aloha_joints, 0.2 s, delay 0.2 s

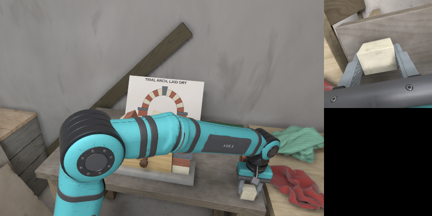R joints 70 11 100 0 69 -57, 297 -644 34, 0 0 -100, 23 97 0, 50. Base. Camera -253 -265 696, 88 -7 -48, -7 -100 2
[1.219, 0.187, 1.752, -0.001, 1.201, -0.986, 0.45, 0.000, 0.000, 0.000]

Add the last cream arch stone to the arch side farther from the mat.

[1.193, 0.132, 1.690, -0.002, 1.320, -1.058, 0.37, 0.000, 0.000, 0.000]
